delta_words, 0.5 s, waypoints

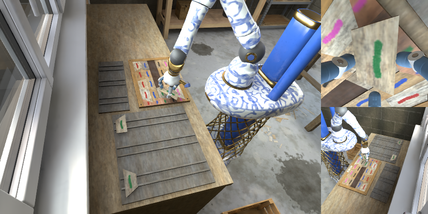R 114 730 756, -5 99 15, -87 4 -48, 61, tips 0 -35 146, 34 19 147, -36 21 146. Base. Camera 781, 7 76 65, 100 -10 0

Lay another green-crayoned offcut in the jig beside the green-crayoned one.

R left 38 down 6 away 120 tipaway 1 cw 37 tipleft 8 close 3t500502500i498498500m500500500 B500500500
